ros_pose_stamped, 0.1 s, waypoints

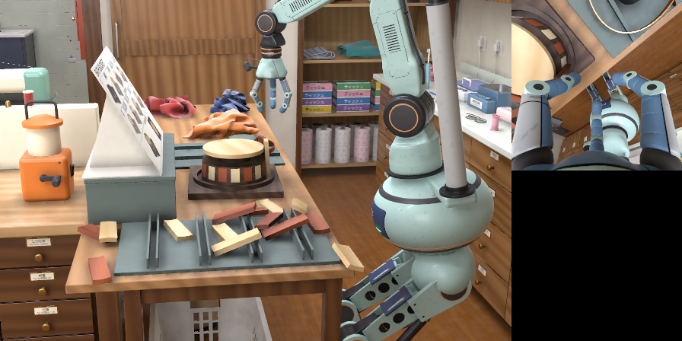R 330 -185 199, -2 -2 -100, -92 -38 3, 54, tips 0 -35 146, 30 17 146, -30 18 147. Base. Camera 449 1831 633, -3 -95 -30, -100 3 0
pose: {position: {x: 0.3295, y: -0.1855, z: 0.1990}, orientation: {x: 0.832, y: -0.554, z: -0.003, w: 0.013}}
gripper: {position: 0.0541}
thumb: {thumb_x: 0.0000, thumb_y: -0.0351, thumb_z: 0.1463}
index: {index_x: 0.0302, index_y: 0.0174, index_z: 0.1464}
middle: {middle_x: -0.0304, middle_y: 0.0179, middle_z: 0.1470}
base: {forward: 0.0000, left: 0.0000, turn_left: 0.000}

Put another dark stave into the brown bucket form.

pose: {position: {x: 0.3365, y: -0.1366, z: 0.2076}, orientation: {x: 0.952, y: -0.301, z: 0.017, w: -0.043}}
gripper: {position: 0.0562}
thumb: {thumb_x: 0.0000, thumb_y: -0.0352, thumb_z: 0.1463}
index: {index_x: 0.0312, index_y: 0.0184, index_z: 0.1464}
middle: {middle_x: -0.0314, middle_y: 0.0179, middle_z: 0.1460}
base: {forward: -0.0002, left: -0.0008, turn_left: 0.000}
